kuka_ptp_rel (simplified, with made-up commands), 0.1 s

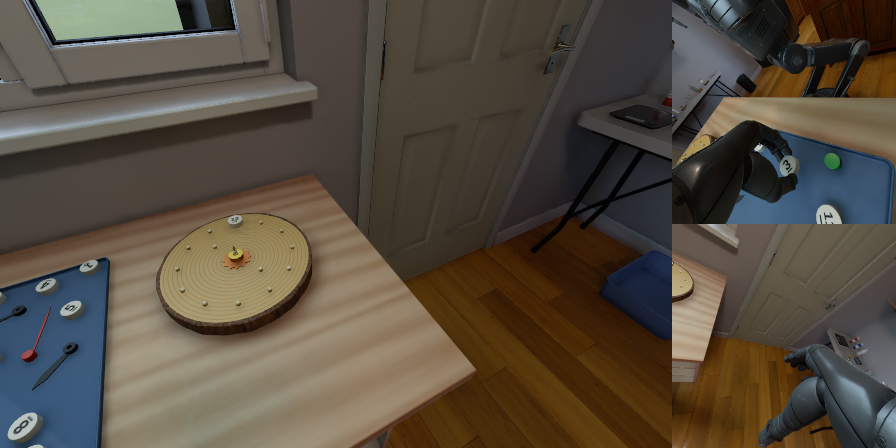R joints 169 81 -89 114 -72 115 -142, 298 -378 363, 1 0 -100, 100 0 1, 96, tips 15 -12 123, 21 106 124, 4 106 125, -13 107 122, -28 104 102. L joints 104 116 -92 108 125 -101 -105, 203 491 47, 0 -1 -100, 17 99 -1, 24, tips 15 -27 124, 24 -66 125, 6 -65 125, -10 -40 59, -21 -40 53. Torso joints 158. Base. Head 3 29. Camera 183 5 465, 76 4 -65, 5 -100 -1

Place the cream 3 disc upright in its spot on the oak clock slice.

L: PTP_REL {A1 0.02, A2 -1.30, A3 1.85, A4 1.94, A5 1.20, A6 3.30, A7 7.13}
L: GRIP(9.0)
